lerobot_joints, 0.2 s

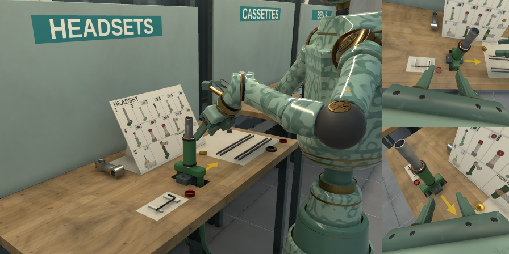R joints 31 24 -46 122 51 -95 -127, 461 -49 972, 56 39 -73, 56 -83 -1, 52. L joints 44 64 -48 128 77 -69 -141, 462 214 1024, 52 -39 -76, -61 -79 -1, 52. Torso joints 381. Base. Camera 355 1162 1349, 15 -94 -30, -99 -15 -1
{"right_j1.pos": 31.4, "right_j2.pos": 24.5, "right_j3.pos": -45.9, "right_j4.pos": 122.4, "right_j5.pos": 50.8, "right_j6.pos": -94.6, "right_j7.pos": -126.7, "right_grip.pos": 47, "left_j1.pos": 44.3, "left_j2.pos": 64.2, "left_j3.pos": -48.0, "left_j4.pos": 128.0, "left_j5.pos": 76.6, "left_j6.pos": -69.3, "left_j7.pos": -141.2, "left_grip.pos": 47, "t1.pos": 380.6, "forward.pos": 0.0, "left.pos": 0.0, "turn_left.pos": 0.0}

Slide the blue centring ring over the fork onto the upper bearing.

{"right_j1.pos": 25.5, "right_j2.pos": 32.1, "right_j3.pos": -42.1, "right_j4.pos": 127.2, "right_j5.pos": 48.5, "right_j6.pos": -91.4, "right_j7.pos": -124.6, "right_grip.pos": 47, "left_j1.pos": 44.2, "left_j2.pos": 64.1, "left_j3.pos": -48.0, "left_j4.pos": 128.0, "left_j5.pos": 76.4, "left_j6.pos": -69.4, "left_j7.pos": -141.1, "left_grip.pos": 47, "t1.pos": 381.2, "forward.pos": 0.0, "left.pos": 0.0, "turn_left.pos": 0.0}
